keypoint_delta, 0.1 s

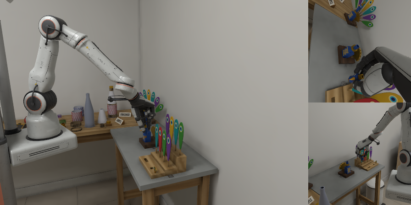R -51 405 1122, 24 97 -10, 34 1 94, 20, tips 21 45 176, 34 88 178, 8 86 178, -14 61 80, -31 60 72. Base. Camera 578, 0 23 97, 100 0 0

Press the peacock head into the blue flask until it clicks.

R494483546505500515495499488t506539484i496478492m499482491r500500500l501500500 B500500500
